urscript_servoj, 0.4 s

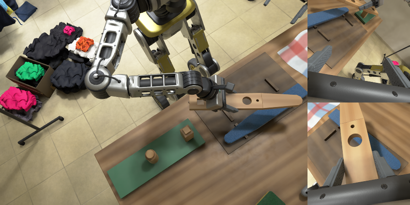R joints 88 53 -93 109 -98 43 7, 509 -105 151, 42 54 -73, 79 -61 1, 58. L joints 2 58 16 116 -61 82 -29, 361 242 214, 17 -87 -46, -87 -35 35, 110. Torso joints 369. Base. Camera 705 -429 998, -40 11 -91, 57 81 -16
servoj([1.5382, 0.9166, -1.6278, 1.9053, -1.7044, 0.7519, 0.1204]) # right
rq_move(121) # right
servoj([0.0316, 1.0111, 0.2838, 2.0327, -1.0600, 1.4355, -0.5057]) # left
rq_move(0) # left
set_torso([0.369])
set_base([0.000, 0.000, 0.0000])

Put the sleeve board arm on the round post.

servoj([1.5285, 0.9971, -1.6243, 2.0377, -2.0442, 0.8429, 0.6187]) # right
rq_move(145) # right
set_base([0.000, 0.000, -0.0001])
